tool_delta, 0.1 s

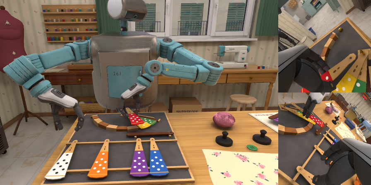R -241 283 525, 0 100 0, 100 0 3, 42, tips 15 18 125, 22 75 125, 4 75 126. L -42 321 706, 2 100 -5, 94 0 33, 28, tips 15 -22 125, 21 -63 126, 4 -66 125. Base. Camera 385, 0 30 95, 100 1 0

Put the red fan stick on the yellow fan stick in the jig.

R500500500500500500501t500500500i500499500m500500500 L512497501500500500485t500492499i500505499m500503499 B500500500
